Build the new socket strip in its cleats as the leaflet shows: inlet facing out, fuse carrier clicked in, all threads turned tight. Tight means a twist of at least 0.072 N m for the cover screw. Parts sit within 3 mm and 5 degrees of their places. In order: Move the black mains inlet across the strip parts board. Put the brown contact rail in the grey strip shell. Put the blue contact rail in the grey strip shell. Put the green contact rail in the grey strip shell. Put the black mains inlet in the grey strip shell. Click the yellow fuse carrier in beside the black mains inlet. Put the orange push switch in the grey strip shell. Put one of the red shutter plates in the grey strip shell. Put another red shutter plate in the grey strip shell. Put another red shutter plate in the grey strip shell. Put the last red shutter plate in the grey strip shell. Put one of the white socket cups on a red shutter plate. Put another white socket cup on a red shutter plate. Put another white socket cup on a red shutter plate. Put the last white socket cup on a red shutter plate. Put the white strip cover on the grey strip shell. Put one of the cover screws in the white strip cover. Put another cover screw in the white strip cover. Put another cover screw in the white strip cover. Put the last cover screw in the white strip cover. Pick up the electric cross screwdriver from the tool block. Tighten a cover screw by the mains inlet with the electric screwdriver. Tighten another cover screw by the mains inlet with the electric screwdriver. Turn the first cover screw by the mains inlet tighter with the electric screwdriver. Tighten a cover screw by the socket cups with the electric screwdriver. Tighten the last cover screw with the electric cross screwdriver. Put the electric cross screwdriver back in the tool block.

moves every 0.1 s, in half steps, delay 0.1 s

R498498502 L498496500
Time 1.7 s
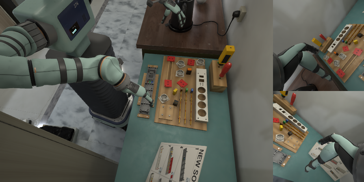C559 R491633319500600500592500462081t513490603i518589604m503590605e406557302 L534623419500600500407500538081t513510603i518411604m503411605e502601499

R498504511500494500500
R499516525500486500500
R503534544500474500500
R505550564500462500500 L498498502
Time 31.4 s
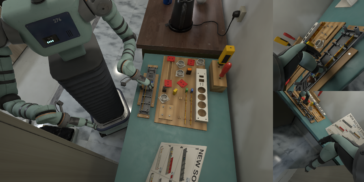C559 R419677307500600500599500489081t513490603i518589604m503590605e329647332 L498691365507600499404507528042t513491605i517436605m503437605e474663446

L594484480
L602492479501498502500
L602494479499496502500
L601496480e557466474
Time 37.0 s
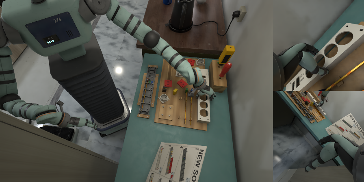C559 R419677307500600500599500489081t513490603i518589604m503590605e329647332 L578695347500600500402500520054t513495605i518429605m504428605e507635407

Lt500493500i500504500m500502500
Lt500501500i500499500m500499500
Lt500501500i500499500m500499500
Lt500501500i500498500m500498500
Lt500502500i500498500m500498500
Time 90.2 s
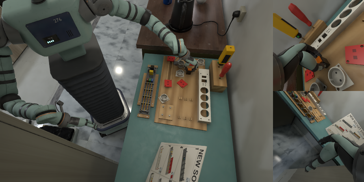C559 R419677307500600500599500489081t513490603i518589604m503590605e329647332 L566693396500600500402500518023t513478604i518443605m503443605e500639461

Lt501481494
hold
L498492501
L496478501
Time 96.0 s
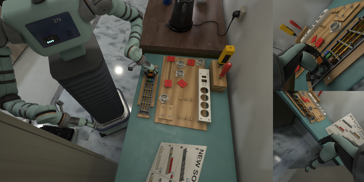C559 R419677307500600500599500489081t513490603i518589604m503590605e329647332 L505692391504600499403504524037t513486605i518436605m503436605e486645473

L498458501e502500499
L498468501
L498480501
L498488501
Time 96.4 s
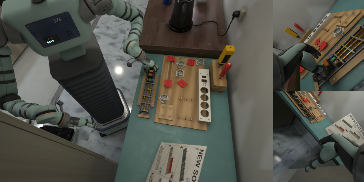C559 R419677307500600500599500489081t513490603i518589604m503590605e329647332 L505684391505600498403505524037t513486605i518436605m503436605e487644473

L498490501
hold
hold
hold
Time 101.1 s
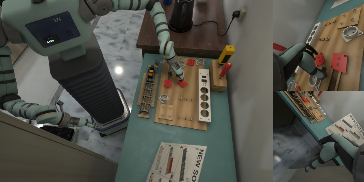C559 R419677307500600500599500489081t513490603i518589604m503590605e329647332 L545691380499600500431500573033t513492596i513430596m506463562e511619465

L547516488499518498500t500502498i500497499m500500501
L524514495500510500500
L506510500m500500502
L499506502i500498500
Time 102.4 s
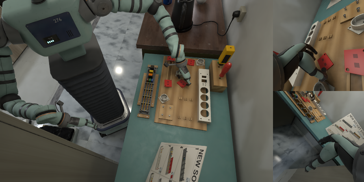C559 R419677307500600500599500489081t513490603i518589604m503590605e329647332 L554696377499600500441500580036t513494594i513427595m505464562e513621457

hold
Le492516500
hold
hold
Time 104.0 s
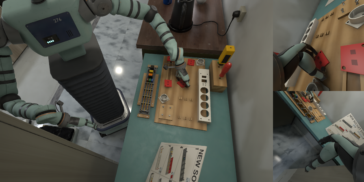C559 R419677307500600500599500489081t513490603i518589604m503590605e329647332 L554702377500600500441500581032t513491592i513430593m505464562e508632457

hold
Lm501500497
Lm500500497
hold
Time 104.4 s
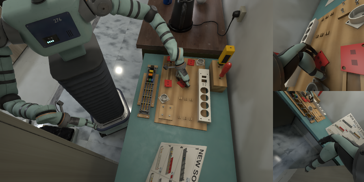C559 R419677307500600500599500489081t513490603i518589604m503590605e329647332 L554702377500600500441500580030t513490592i513431593m505463559e508632457

Lm500500497
hold
L496488501m500500498
L496472501m500499498
L481456499498494501500
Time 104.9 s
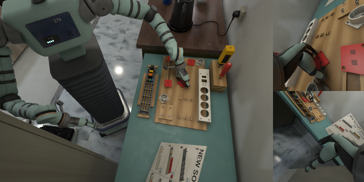C559 R419677307500600500599500489081t513490603i518589604m503590605e329647332 L554702378500600500441500580029t513490592i513432593m505463556e508631457

L458446500499484502500
L433456499497474503500
L413478497497466503500
L405492497497462503500
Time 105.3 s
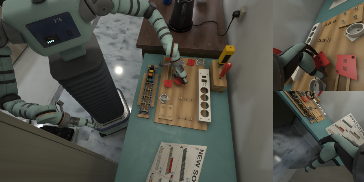C559 R419677307500600500599500489081t513490603i518589604m503590605e329647332 L545693377499600499432500573030t513490592i513432593m505462554e506630463

L401496497495462504500
L403496496495462504500
L401498497495460504500
L403498498495462504500
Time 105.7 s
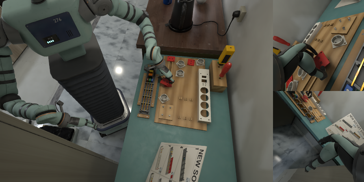C559 R419677307500600500599500489081t513490603i518589604m503590605e329647332 L524692376497600495414501550030t513490592i513432593m505462554e493644465

L411498498494466502500
L427500499496472501500
L448504499498480501500
L468508499501488502500e472516490
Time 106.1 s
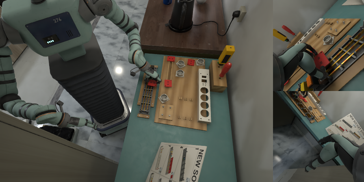C559 R419677307500600500599500489081t513490603i518589604m503590605e329647332 L505692375498599489403501526030t513490592i513432593m505462554e476658460

L486510502501494502500
L497508503
L499506502
hold
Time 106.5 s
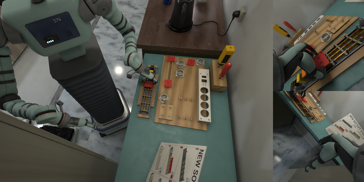C559 R419677307500600500599500489081t513490603i518589604m503590605e329647332 L501694375498599489402500520030t513490592i513432593m505462554e472660459

hold
hold
L498498499503502497500
L498500499505502496500
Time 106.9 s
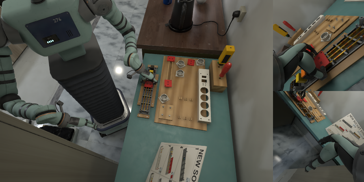C559 R419677307500600500599500489081t513490603i518589604m503590605e329647332 L501695375498599490402500521030t513490592i513432593m505462554e472660459

L498502501504504499500
L501502502502504499500
L501500502
L498498501500498500500
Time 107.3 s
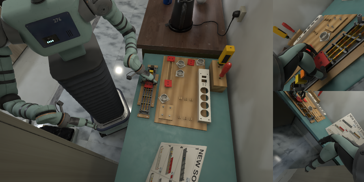C559 R419677307500600500599500489081t513490603i518589604m503590605e329647332 L501696375499600492403501523030t513490592i513432593m505462554e472660458

L498498501500494500500
L498498501500494500500
L498498501
L499498502498502499500
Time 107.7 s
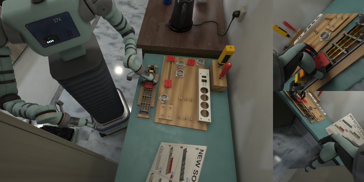C559 R419677307500600500599500489081t513490603i518589604m503590605e329647332 L501696375499600493402501520030t513490592i513432593m505462554e471661457

L499498502
L499498502500502500500
hold
hold
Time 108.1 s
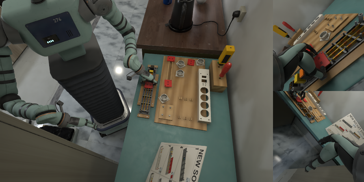C559 R419677307500600500599500489081t513490603i518589604m503590605e329647332 L501697375499600492402501521030t513490592i513432593m505462554e472661458

L499502502494500502500
L499508502489500503500
L499510502487500504500
L499506502490502503500
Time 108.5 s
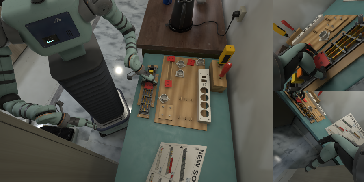C559 R419677307500600500599500489081t513490603i518589604m503590605e329647332 L501698375498599487402500521030t513490592i513432593m505462554e472660460

L499502502t500499500i500501500
L499498502498500501500t500501501i500499501
Lt501502502i500498502
Lt500502503i500498503
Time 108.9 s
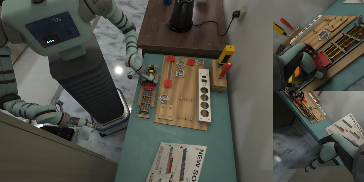C559 R419677307500600500599500489081t513490603i518589604m503590605e329647332 L501699375496599483402500522031t513491593i513431594m505462554e473658462

Lt500502502m500500501
Lt500502501i500498501m500501504
hold
Lt500501500
Lt500501500m500500503
Li500499500m500500503
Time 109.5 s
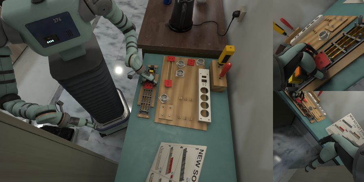C559 R419677307500600500599500489081t513490603i518589604m503590605e329647332 L501699375496599483402500522035t513493595i513428596m505463558e473658462

L501494502t500501500m500500504
L503478503500498500500t500500499i500499499
L511464509502492499500t500500499e499502496
L537468526502476499500i500500499e494506494
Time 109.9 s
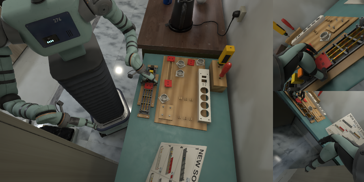C559 R419677307500600500599500489081t513490603i518589604m503590605e329647332 L502696376496599483402500520036t513494595i513427595m505464562e473658462

L565478541504460499500e486512488
L580488549506452498500e485516477
L587494553506448500500e489516470
L590496554506446500500e497516463
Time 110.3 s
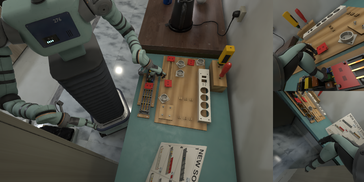C559 R419677307500600500599500489081t513490603i518589604m503590605e329647332 L517693384501599486400500490036t513494594i513428595m505463562e471660460

L588496555506446500500e504514457
L588498555506448500500e512510450
L590496554506448500500e523506445
L590496554507446502500e533500442
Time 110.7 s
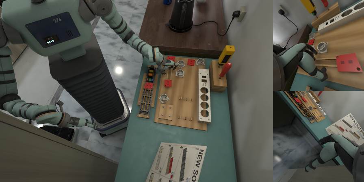C559 R419677307500600500599500489081t513490603i518589604m503590605e329647332 L537693396504600492412499452036t513494594i513428595m505463562e472663451

L588496555507446502500e543492441
L588496555505448503500e552484445
L590496554505448503500e563474445
L587496553505448503500e570464449
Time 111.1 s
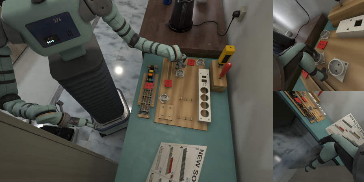C559 R419677307500600500599500489081t513490603i518589604m503590605e329647332 L557693408502600497438499422036t513494594i513428595m505463562e481662438

L580496549503452503500
L562500540502462501500
L542504527502474499500
L521506515502486499500
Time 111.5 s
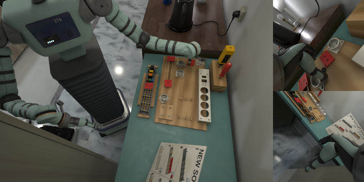C559 R420677307500600500599500489081t513490603i518589604m503590605e329647332 L573694418500600499466499406036t513494594i513428595m505463562e495653429

L506508506
L501506504
L499502502499500498500
hold
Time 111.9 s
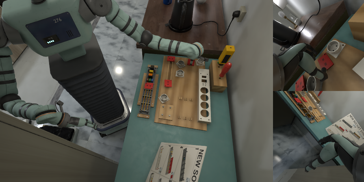C559 R419677307500600500599500489081t513490603i518589604m503590605e329647332 L575696419500600500470500405036t513494594i513428595m505463562e499650427

hold
hold
Le507494510
Le514486527
L498496501e521480533
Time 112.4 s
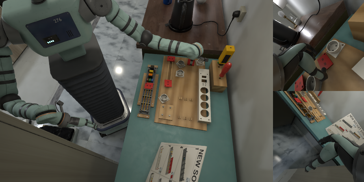C559 R419677307500600500599500489081t513490603i518589604m503590605e329647332 L575696419500600500470500405036t513494594i513428595m505463562e499650428

Le523476535
Le524472532
Le518476524
hold
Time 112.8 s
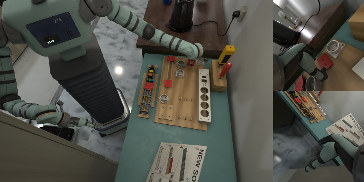C559 R419677307500600500599500489081t513490603i518589604m503590605e329648332 L575696419500600500470500405036t513494594i513428595m505463562e504645436

hold
hold
L496508501
L497518503
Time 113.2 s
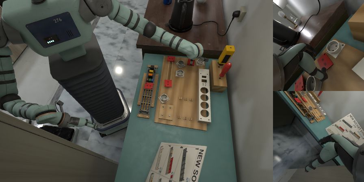C559 R419677307500600500599500489081t513490603i518589604m503590605e329647332 L575696419500600500470500405036t513494594i513428595m505463562e505643437

L499518502
L499516502
L498512501
L498504501t500498498i500503497
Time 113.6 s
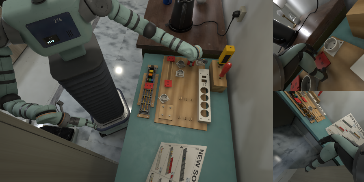C559 R419677307500600500599500489081t513490603i518589604m503590605e329647332 L575701419500600500470500405036t513494594i513428595m505463562e505643436

L498500501t500498500i500502500
L496500501t500496500i501504500m500500498
Lt500498498i500501498m500500499
Lt500498499i500501499
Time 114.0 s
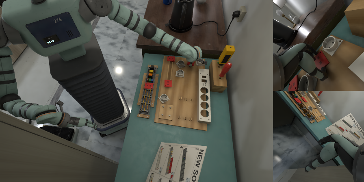C559 R419677307500600500599500489081t513490603i518589604m503590605e329647332 L575702419500600500470500405033t513492593i513430594m505463562e505643435

Lt500496499i500503499m500500498
Lm500500497
Li501504499
Lm500500497
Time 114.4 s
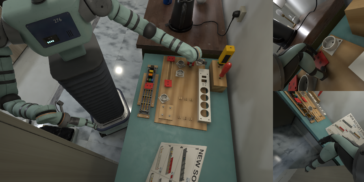C559 R419677307500600500599500489081t513490603i518589604m503590605e329647332 L575703419500600500470500405031t513491592i513431593m505463560e505643436

hold
Lt500496499i500503500m500500497
hold
L498494501
L496478501500502500500
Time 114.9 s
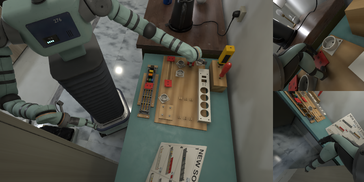C559 R419677307500600500599500489081t513490603i518589604m503590605e329647332 L575703419500600500470500405030t513490592i513431592m505463556e505643436

L491460497500504500500m500499499
L471450481499514498500
L448448466499528498500e469526536
L427466451499538498500t500496499i500505498e461530537
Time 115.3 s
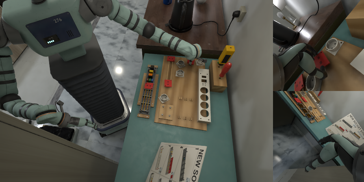C559 R420677307500600500599500489081t513490603i518589604m503590605e329647332 L572696417501600500465500406030t513489591i513431592m505463555e503645439

L416488442499544498500e458530534
L412496439498546499500e461526531
L412498439498548499500e467518529
L412500439498548499500e474512525
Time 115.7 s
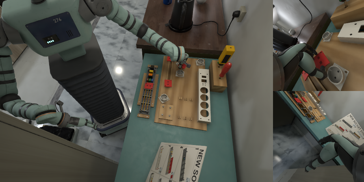C559 R419677307500600500599500489081t513490603i518589604m503590605e329647332 L556691405503600498437500422030t513489591i513432592m505462554e494652447

L412500439498546499500e481508520
L411500439496546501500e488504516
L410498437496548501500
L412498437496548499500
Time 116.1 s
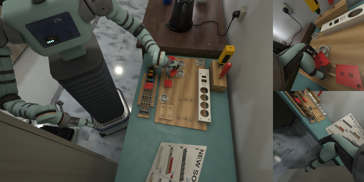C559 R419677307500600500599500489081t513490603i518589604m503590605e329647332 L537692392504600495414501449030t513489591i513431592m505462554e490654452

L412498439496548499500e504498501
L412498439496548501500e511494495
L412500439496548501500e511496486
L415498440496546501500e511498482
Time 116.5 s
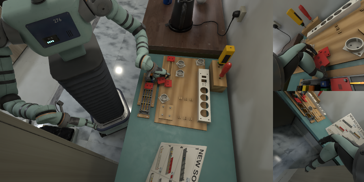C559 R419677307500600500599500489081t513490603i518589604m503590605e329647332 L518692378502600492402501483030t513489591i513432592m505462554e490654452

L421498445496544501500e512498478
L437502456497536503500
L455504470499524502500
L474508485498514501500
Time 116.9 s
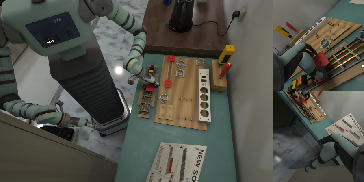C559 R419677307500600500599500489081t513490603i518589604m503590605e329647332 L502692366499599490401501514030t513489591i513432592m505462554e492653448

L489510493498506501500
L496508499
L498504501
hold
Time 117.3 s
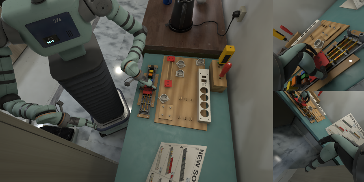C559 R419677307500600500599500489081t513490603i518589604m503590605e329647332 L499694363498599489402501520030t513489591i513432592m505462554e492654446

hold
hold
L499500502498502501500
L497504503498504501500
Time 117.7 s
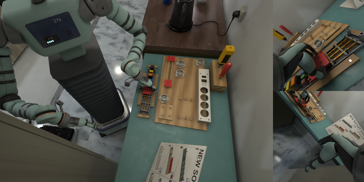C559 R419677307500600500599500489081t513490603i518589604m503590605e329647332 L499695363498599489402500520030t513489591i513432592m505462554e492654446

L496504501500504500500
L498502501500504500500
hold
L498498501500498500500
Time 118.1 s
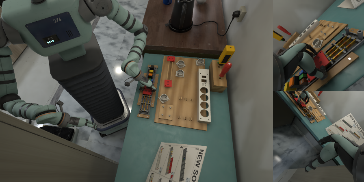C559 R419677307500600500599500489081t513490603i518589604m503590605e329647332 L499696363498599489403500523030t513489591i513431592m505462554e493653447

L498498501500494500500
L498498501500494500500
L499500502500498500500
L499500502500502500500
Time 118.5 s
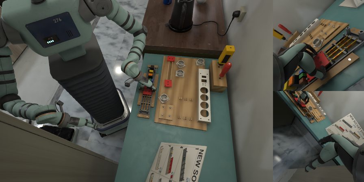C559 R419677307500600500599500489081t513490603i518589604m503590605e329647332 L498696363498599489402500520030t513489591i513431592m505462554e492654447

hold
hold
L498504501
L498510501
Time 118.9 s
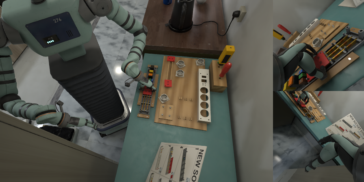C559 R419677307500600500599500489081t513490603i518589604m503590605e329647332 L499697363497599489402500521030t513489591i513431592m505462554e492653447

L498508501e508494498
L498506501t500497499i501503499e508494498
L498502501501502502500t500499500i500501500e502498499
Lt500501500i500499500e500502500
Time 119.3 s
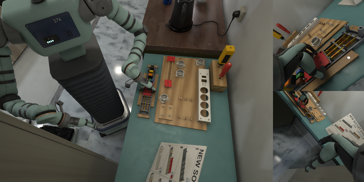C559 R419677307500600500599500489081t513490603i518589604m503590605e329647332 L498699363497599489402500521030t513489591i513431592m505462554e493653447

L499496502500500500500t500502500i500499501
Lt500503500i500498502
Lt500504503i500496504m500500501
L498498501t500504504i500497503m500501504
Lt500503503m500500505
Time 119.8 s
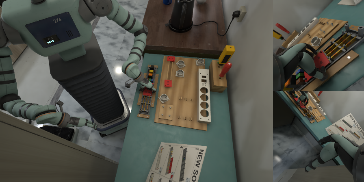C559 R419677307500600500599500489081t513490603i518589604m503590605e329647332 L499699363497599489402499522034t513492592i513428594m505462555e493653447

Lt500501501m500500505
Lm500500504
hold
hold
